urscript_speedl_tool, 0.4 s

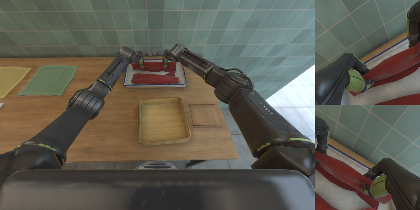R 49 495 634, -14 97 18, -2 -18 98, 1, tips 15 33 125, 25 51 126, 5 46 125, -10 43 56, -22 42 51. L -100 504 636, 15 97 19, 1 19 -98, 0, tips 16 -35 125, 24 -50 126, 6 -46 124, -10 -43 56, -22 -42 51. Base. Head 0 57. Camera 541, 0 84 54, 100 0 0

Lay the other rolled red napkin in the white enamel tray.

speedl(in_tool([0.001, -0.020, 0.010, 0.14, -0.01, 0.02]), a=5) # right
rq_move(255) # right
set_thumb([0.000, 0.000, 0.000]) # right
set_index([0.000, 0.000, 0.000]) # right
set_middle([0.000, 0.000, 0.000]) # right
set_ring([0.000, 0.000, 0.000]) # right
set_little([0.000, 0.000, 0.000]) # right
speedl(in_tool([-0.002, 0.020, 0.010, -0.13, 0.00, -0.03]), a=5) # left
rq_move(255) # left
set_thumb([0.001, -0.001, -0.002]) # left
set_index([0.001, 0.000, 0.000]) # left
set_middle([0.002, -0.002, 0.000]) # left
set_ring([0.000, 0.000, 0.000]) # left
set_little([0.000, 0.000, 0.000]) # left
set_base([0.000, 0.000, 0.000])
set_head([0.00, 0.00])
